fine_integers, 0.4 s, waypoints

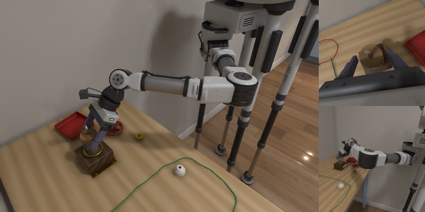R 852 124 979, 64 6 -77, 9 -100 0, 80. Base. Camera 876 679 1502, -36 -69 -62, -88 47 -2
85223,12384,97923,-29175,-1326,-10611,7971,0,0,0

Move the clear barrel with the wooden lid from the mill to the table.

85372,12433,97643,-29162,-1336,-10628,5071,-22,6,0
